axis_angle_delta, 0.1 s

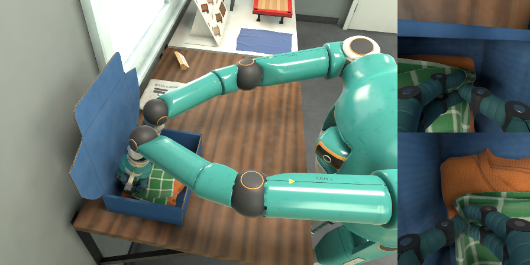R 696 -27 64, 31 -3 -95, -95 8 -31, 0, tips 0 -5 141, 12 7 144, -12 6 144. L 708 74 64, 31 -4 -95, 95 -10 31, 0, tips 0 3 140, 12 -8 144, -12 -7 144. Base. Camera 465 564 825, 5 -69 -72, -100 -8 1

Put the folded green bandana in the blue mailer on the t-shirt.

right position: 0.8 -0.1 -0.3; rotation: -0.47 -0.88 0.02 0.9; thumb: 0.0 2.1 -1.3; index: 0.0 -2.0 -1.1; middle: 0.0 -2.0 -1.1
left position: 0.8 -0.1 -0.4; rotation: 0.14 -0.99 -0.05 0.9; thumb: 0.0 -2.0 -1.3; index: 0.0 2.1 -1.1; middle: 0.0 1.9 -1.1
base: 0.0 0.0 0.0
